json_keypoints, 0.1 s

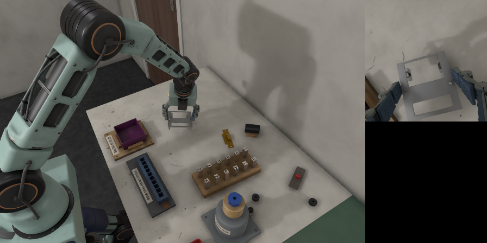R 513 271 65, -1 30 -95, 92 -37 -13, 97. Base. Camera 275 -428 779, 23 66 -71, 92 -39 -6
{"arm": {"points": [514.2, 234.7, 179.6, 459.2, 292.4, 72.5, 566.6, 249.5, 57.8]}, "base": [0.0, 0.0, 0.000]}

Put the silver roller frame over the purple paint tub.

{"arm": {"points": [505.7, 242.9, 189.0, 457.0, 302.7, 81.1, 553.1, 245.6, 65.2]}, "base": [-0.1, -0.2, 0.000]}
